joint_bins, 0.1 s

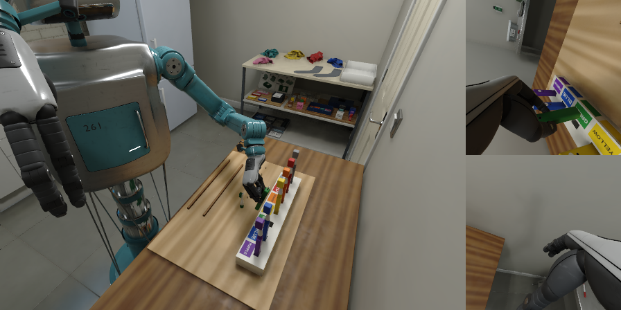R joints 105 12 -53 67 54 -107 42, 565 -100 554, 0 0 -100, 100 0 0, 96, tips 15 -12 123, 21 106 124, 4 106 125. L joints 4 41 0 113 54 -63 -59, 465 334 152, 47 24 -85, -46 89 0, 7, tips 15 -30 124, 16 -60 126, 7 -44 63. Torso joints 443. Base. Camera 840 -67 732, -64 47 -61, 58 82 3

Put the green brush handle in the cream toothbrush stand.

128 128 128 128 128 128 128 255 128 128 128 128 128 128 128 128 128 129 124 124 120 120 142 119 0 128 128 128 128 128 128 128 128 128 128 128 128 128
